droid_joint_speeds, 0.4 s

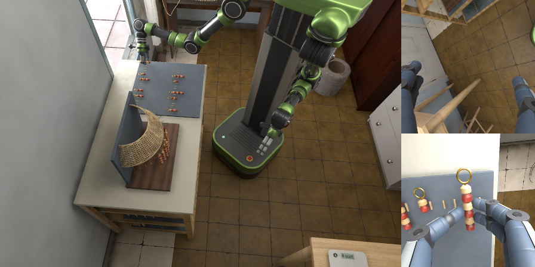R joints 66 30 70 41 -108 84, 361 -694 50, 0 0 -100, -76 -65 0, 10, tips 0 -14 144, 12 14 146, -12 14 146. L joints 8 -34 134 0 -108 -1, 300 251 22, 52 7 -85, -84 -11 -53, 126, tips 0 75 145, 12 -74 147, -12 -74 146. Torso joints 595. Base. Camera 1034 478 1340, -36 -35 -86, -70 71 0

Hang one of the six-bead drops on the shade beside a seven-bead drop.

[-0.02, -0.09, 0.18, 0.07, 0.05, 0.03, 1.00, 0.000, 0.000, 0.000, 0.000, 0.000, 0.000, 0.000, 0.000, 0.000, 0.00, 0.00, 0.00, 0.00, 0.00, 0.00, 0.00, 0.000, 0.000, 0.000, 0.000, 0.000, 0.000, 0.000, 0.000, 0.000, 0.000, 0.000, 0.000, 0.000]
